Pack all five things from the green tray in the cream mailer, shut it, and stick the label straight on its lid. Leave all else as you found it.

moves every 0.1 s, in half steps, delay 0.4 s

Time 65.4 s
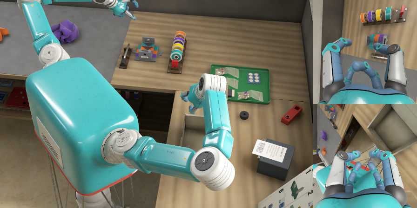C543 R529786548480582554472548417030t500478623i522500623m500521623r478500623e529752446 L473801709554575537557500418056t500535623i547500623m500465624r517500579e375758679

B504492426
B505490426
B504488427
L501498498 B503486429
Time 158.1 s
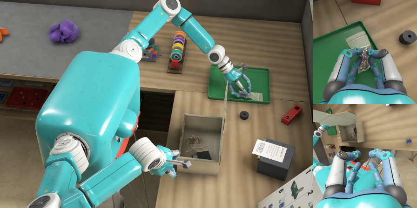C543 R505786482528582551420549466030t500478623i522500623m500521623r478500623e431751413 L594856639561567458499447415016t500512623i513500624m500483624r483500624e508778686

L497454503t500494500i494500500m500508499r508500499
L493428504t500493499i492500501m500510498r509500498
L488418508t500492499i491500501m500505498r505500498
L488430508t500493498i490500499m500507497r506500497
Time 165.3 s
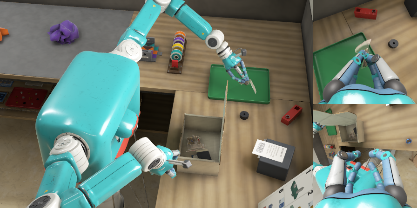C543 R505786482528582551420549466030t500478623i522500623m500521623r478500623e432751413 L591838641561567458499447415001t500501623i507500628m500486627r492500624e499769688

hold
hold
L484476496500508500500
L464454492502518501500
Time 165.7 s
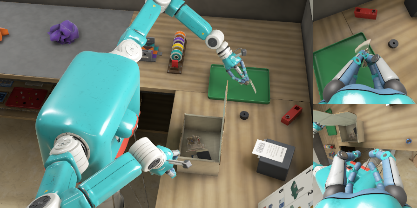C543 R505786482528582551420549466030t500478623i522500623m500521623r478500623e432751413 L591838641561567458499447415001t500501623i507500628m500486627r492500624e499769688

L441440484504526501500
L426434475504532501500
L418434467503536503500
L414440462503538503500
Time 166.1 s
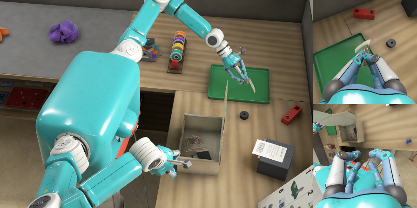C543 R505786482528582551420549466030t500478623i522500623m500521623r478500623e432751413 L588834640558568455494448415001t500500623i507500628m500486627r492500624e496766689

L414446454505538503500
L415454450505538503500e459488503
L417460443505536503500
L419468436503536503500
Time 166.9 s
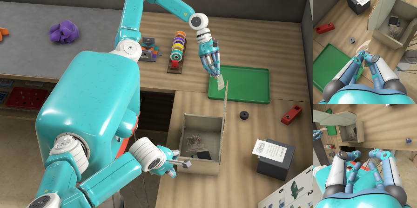C543 R505786482528582551420549466030t500478623i522500623m500521623r478500623e432751413 L552813621527573437453454425001t500500623i507500628m500487627r492500624e477756690

L460532405502528501500
L472542404502524501500
L486552406502522501500
L495560410502518501500
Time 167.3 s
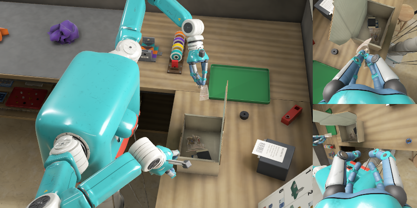C543 R505786482528582551420549466030t500478623i522500623m500521623r478500623e432751413 L538814603511576436437455436000t500500623i506500628m500486627r492500624e485758690

L505568415502514501500e613566443
L512572419502512501500e601562431
L516574427502510501500
L520574434502506499500
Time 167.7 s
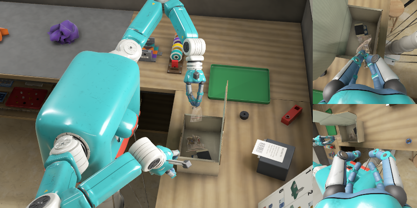C543 R505786482528582551420549466030t500478623i522500623m500521623r478500623e431751413 L534825583500577437428456447001t500500623i507500628m500486627r492500624e510770683

L520566446
L516554460502498499500
L511542472
L508532483500498500500
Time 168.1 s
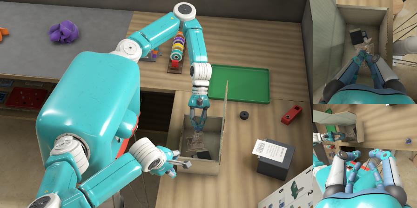C543 R505786482528582551420549466030t500478623i522500623m500521623r478500623e431752413 L538841566494579438425456451001t500500623i507500628m500486627r492500624e528784669

L504518493
L499504498499498498500
L498500501
hold
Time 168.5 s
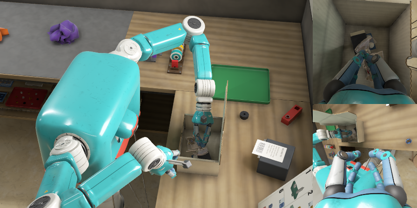C543 R505786482528582551420549466030t500478623i522500623m500521623r478500623e431752414 L541851560495579439425456450001t500501623i507500628m500486627r492500624e533792662

hold
hold
hold
hold
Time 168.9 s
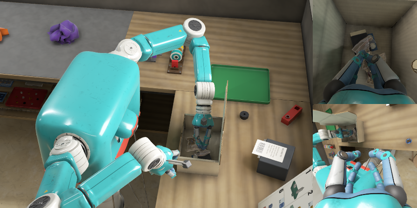C543 R505786482528582551420549466030t500478623i522500623m500521623r478500623e432752413 L541852559496579438425457450001t500501623i507500628m500486627r492500624e534792662

hold
hold
hold
hold
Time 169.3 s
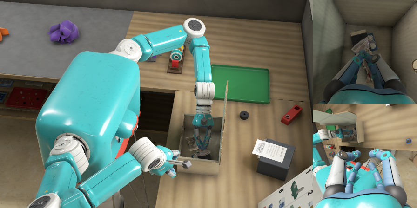C543 R505786482528582551420549466030t500478623i522500623m500521623r478500623e432752413 L541852559496579438425457450001t500501623i507500628m500487627r492500624e534792662

hold
hold
hold
L500498500
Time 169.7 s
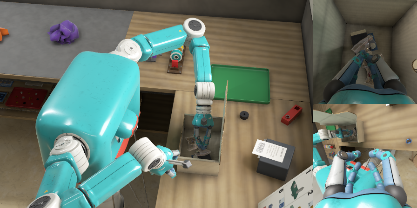C543 R505786482528582551420549466030t500478623i522500623m500521623r478500623e432752413 L541852559496579438425457450001t500501623i507500628m500487626r492500624e534792662

hold
hold
hold
hold
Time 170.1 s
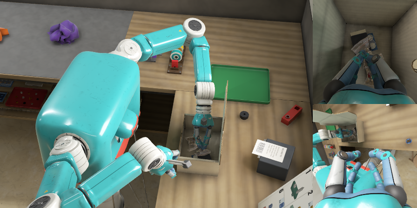C543 R505786482528582551420549466030t500478623i522500623m500521623r478500623e432752413 L541852559496579438425457450001t500501623i506500628m500486627r492500624e534792662

hold
hold
hold
hold
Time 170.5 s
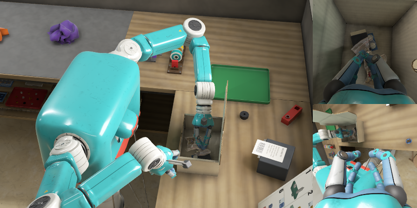C543 R505786482528582551420549466030t500478623i522500623m500521623r478500623e432752413 L541852559496579438425457450001t500501623i506500628m500486627r492500624e534792662

hold
hold
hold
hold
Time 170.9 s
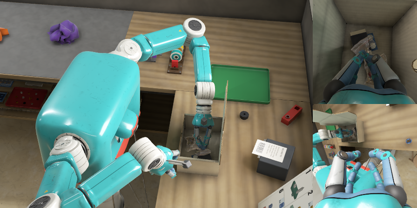C543 R505786482528582551420549466030t500478623i522500623m500521623r478500623e432752413 L541852559496579438425457450002t500501623i506500628m500486627r492500624e534792662

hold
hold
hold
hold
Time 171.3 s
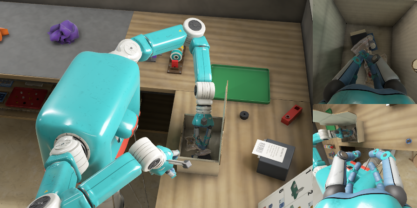C543 R505786482528582551420549466030t500478623i522500623m500521623r478500623e432752413 L541852559496579438425457450002t500501623i507500628m500486627r492500624e534792662

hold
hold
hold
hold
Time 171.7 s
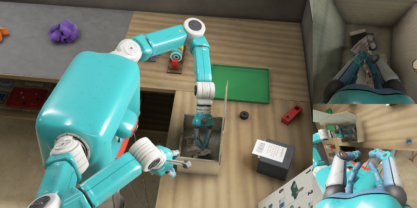C543 R505786482528582551420549466030t500478623i522500623m500521623r478500623e432752413 L541852559496579439425457450001t500501623i507500628m500486627r492500624e534792662

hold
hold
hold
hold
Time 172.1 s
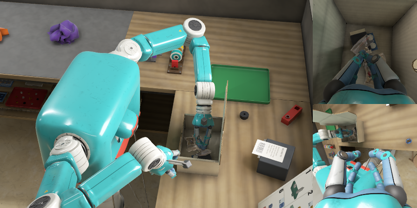C543 R505786482528582551420549466030t500478623i522500623m500521623r478500623e432752413 L541852559496579439425457449000t500500623i507500628m500487627r492500624e534792662

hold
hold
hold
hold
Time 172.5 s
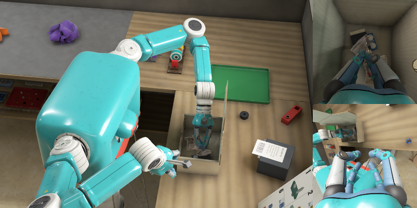C543 R505786482528582551420549466030t500478623i522500623m500521623r478500623e432752413 L541852559496579439425457449000t500500623i507500628m500487627r492500624e534792662

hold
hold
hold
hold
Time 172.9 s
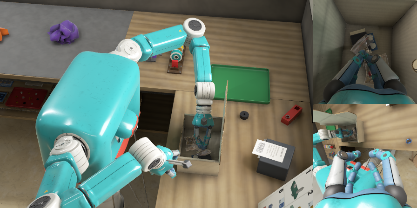C543 R505786482528582551420549466030t500478623i522500623m500521623r478500623e432752413 L541852559496579438425457450000t500500623i507500628m500486627r492500624e534792662

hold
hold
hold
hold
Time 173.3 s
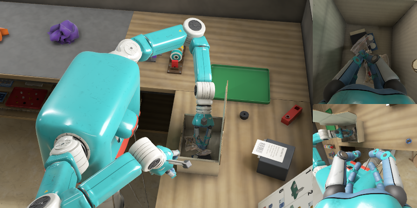C543 R505786482528582551420549466030t500478623i522500623m500521623r478500623e432752413 L541852559496579438425457450000t500500623i507500628m500486627r492500624e534792662

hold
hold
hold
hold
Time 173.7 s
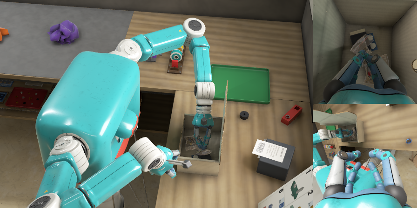C543 R505786482528582551420549466030t500478623i522500623m500521623r478500623e432752413 L541852559496579438425457450000t500500623i507500628m500487626r492500624e534792662

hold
Lt500495497i473500485
Lr519500488
Li473500485m500528484
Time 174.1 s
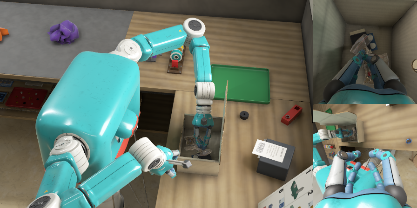C543 R505786482528582551420549466030t500478623i522500623m500521623r478500623e432752413 L541852559496579438425457450000t500494619i507500628m500487626r493500624e534792662

Li474500486m500527485
L499498498t500505501i486500492m500517490r509500493
Lt500521503i506500497m500498495r492500498
Lt500530503i521500497m500487496r481500499
